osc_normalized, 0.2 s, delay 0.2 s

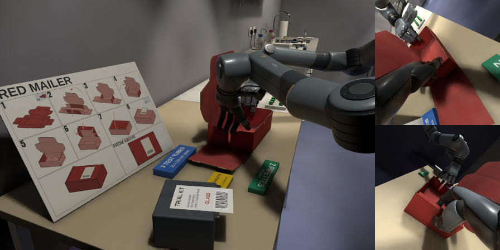R 560 -168 54, 2 28 -96, 7 96 28, 0, tips 16 34 122, 24 57 123, 6 45 68, -13 41 61. L 579 106 65, 19 23 -95, -5 97 22, 0, tips 67 -95 80, 27 -81 104, 6 -85 111, -16 -79 106. Base. Camera 354 867 404, 39 -85 -36, -91 -41 -1

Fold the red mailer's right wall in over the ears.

[0.000, 0.003, -0.005, -0.175, 0.017, -0.001, 1.00, 0.003, 0.008, -0.004, 0.000, -0.016, -0.010, 0.000, 0.000, 0.000, 0.000, 0.000, 0.000, 0.000, 0.000, 0.000, 0.000, 0.000, 0.000, 1.00, 0.000, 0.000, 0.000, 0.000, 0.000, 0.000, 0.000, 0.000, 0.000, 0.000, 0.000, 0.000, 0.000, 0.000, -0.002]
